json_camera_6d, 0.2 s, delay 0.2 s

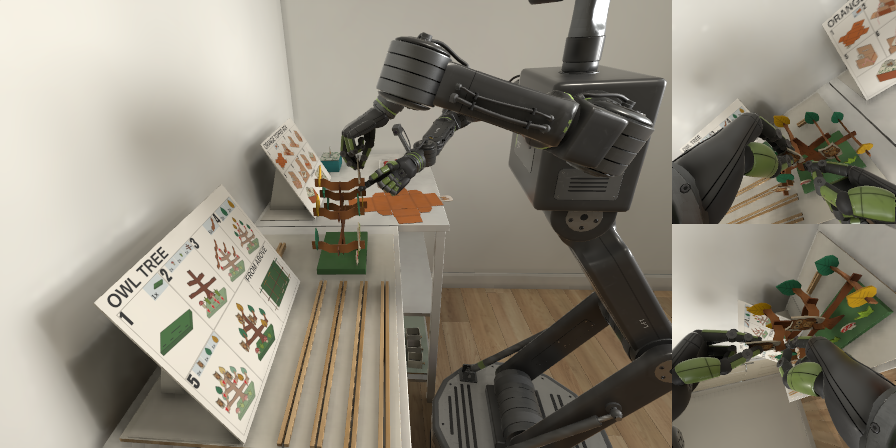R 119 -116 942, -24 19 -95, -76 58 31, 0, tips 33 78 95, 28 111 121, 5 40 64, -10 37 59, -22 37 55. L 55 -149 938, 1 90 44, 100 2 -6, 0, tips 15 -41 125, 23 -53 126, 7 -54 125, -10 -43 56, -22 -42 51. Base. Camera 554, -7 -89 -44
{"right": {"position": [0.119, -0.116, 0.942], "rotation": [-0.610, -0.792, -0.008, -0.756, 0.579, 0.306], "gripper": 0.000, "thumb": [0.033, 0.078, 0.095], "index": [0.028, 0.111, 0.121], "middle": [0.005, 0.040, 0.064], "ring": [-0.010, 0.037, 0.059], "little": [-0.022, 0.037, 0.055]}, "left": {"position": [0.055, -0.149, 0.938], "rotation": [0.059, -0.439, 0.897, 0.998, 0.015, -0.058], "gripper": 0.000, "thumb": [0.015, -0.041, 0.125], "index": [0.023, -0.053, 0.126], "middle": [0.007, -0.054, 0.125], "ring": [-0.010, -0.043, 0.056], "little": [-0.022, -0.042, 0.051]}, "base": [0.000, 0.000, 0.000]}

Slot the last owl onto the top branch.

{"right": {"position": [0.119, -0.118, 0.942], "rotation": [-0.607, -0.794, -0.009, -0.758, 0.576, 0.306], "gripper": 0.000, "thumb": [0.033, 0.078, 0.094], "index": [0.030, 0.108, 0.122], "middle": [0.005, 0.040, 0.064], "ring": [-0.010, 0.037, 0.059], "little": [-0.022, 0.037, 0.055]}, "left": {"position": [0.057, -0.140, 0.941], "rotation": [0.058, -0.458, 0.887, 0.998, 0.031, -0.049], "gripper": 0.000, "thumb": [0.018, -0.057, 0.119], "index": [0.021, -0.044, 0.123], "middle": [0.005, -0.048, 0.122], "ring": [-0.010, -0.044, 0.056], "little": [-0.022, -0.042, 0.051]}, "base": [0.000, 0.000, 0.000]}
